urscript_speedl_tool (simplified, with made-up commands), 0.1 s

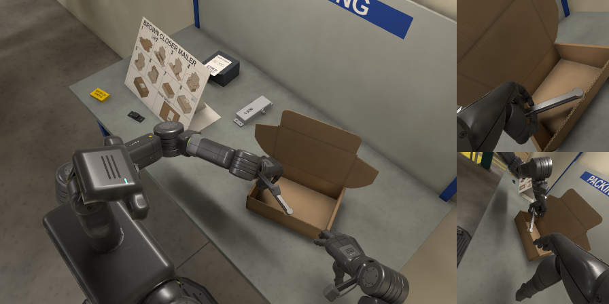R 261 936 348, -3 99 10, -31 -10 95, 96, tips 15 -12 123, 21 106 124, 4 106 125, -12 107 121, -28 105 102. L 132 1006 622, -1 100 0, -75 -1 -67, 5, tips 16 -33 107, 19 -60 110, 6 -45 62, -10 -43 56, -22 -42 51. Base. Camera 1107, 0 80 60, 100 0 0

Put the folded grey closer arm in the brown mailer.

right: speedl(in_tool([0.000, 0.000, 0.000, 0.00, 0.00, 0.00]), a=5)
right: rq_move(0)
right: set_thumb([0.000, 0.000, 0.000])
right: set_index([0.000, 0.000, 0.000])
right: set_middle([0.000, 0.000, 0.000])
right: set_ring([0.000, 0.000, 0.000])
right: set_little([0.000, 0.000, 0.000])
left: speedl(in_tool([0.000, 0.000, 0.000, 0.00, 0.00, 0.00]), a=5)
left: rq_move(255)
left: set_thumb([0.000, 0.000, 0.000])
left: set_index([0.000, 0.000, 0.000])
left: set_middle([0.000, 0.000, 0.000])
left: set_ring([0.000, 0.000, 0.000])
left: set_little([0.000, 0.000, 0.000])
set_base([0.000, 0.000, 0.00])
